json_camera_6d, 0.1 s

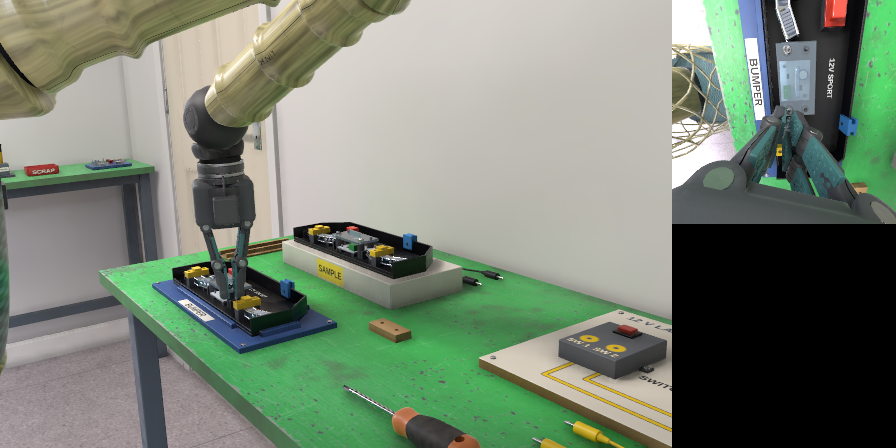R -150 82 981, 5 97 23, 97 -9 21, 8. Camera 350, -4 -97 -22
{"arm": {"position": [-0.150, 0.082, 0.981], "rotation": [-0.226, -0.211, 0.951, 0.973, -0.095, 0.210], "gripper": 0.008}}

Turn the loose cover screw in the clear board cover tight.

{"arm": {"position": [-0.158, 0.082, 0.982], "rotation": [0.181, -0.230, 0.956, 0.982, -0.004, -0.187], "gripper": 0.000}}
